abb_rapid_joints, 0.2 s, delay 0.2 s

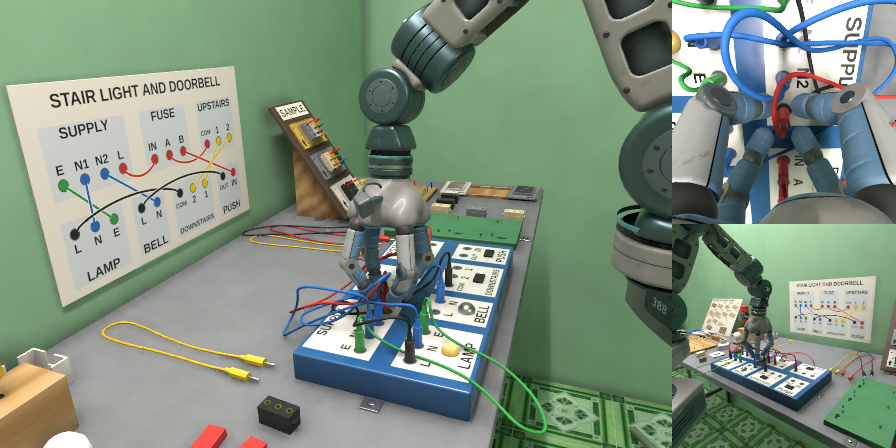R joints -11 57 17 122 -11 42 41, 481 -160 74, 8 12 -99, 18 -98 -10, 27, tips 0 -22 157, 22 0 157, 0 24 158, -28 0 159. Torso joints 572. Base. Camera 651 449 396, -16 -93 -33, -98 18 -5
MoveAbsJ [-10.9,56.6,16.9,122.0,-10.9,42.4,41.3], vmax, fine, tool0;
g_MoveTo 26.7;
Set_thumb [0.0,-21.9,157.3];
Set_index [22.1,0.0,157.1];
Set_middle [0.0,23.8,157.9];
Set_ring [-28.0,0.0,159.3];
Set_torso [571.7];
Set_base [0.0,0.0,0.0];

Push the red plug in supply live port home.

MoveAbsJ [-15.2,52.7,17.1,120.5,-0.1,42.5,42.3], vmax, fine, tool0;
g_MoveTo 0.0;
Set_thumb [0.0,-11.8,152.3];
Set_index [6.3,0.0,149.4];
Set_middle [0.0,6.5,149.5];
Set_ring [-6.9,0.0,149.4];
